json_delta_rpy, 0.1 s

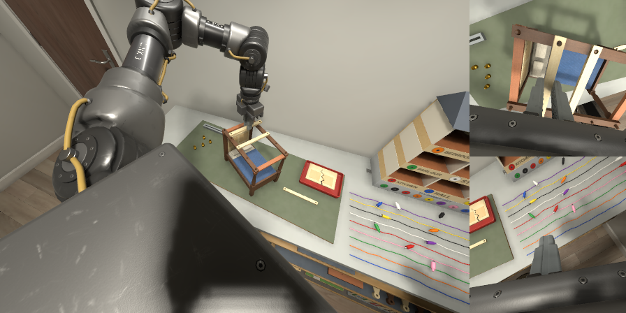R 488 -321 1095, 57 6 -82, 9 -100 -1, 0. L 496 385 1061, 0 0 -100, -22 -98 0, 13. Base. Head 46 53. Camera 102 53 1533, 42 43 -80, 72 -69 0

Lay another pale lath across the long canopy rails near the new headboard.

{"left": {"position": {"x": -1.3, "y": -0.1, "z": -4.3}, "grip": 0.00}}
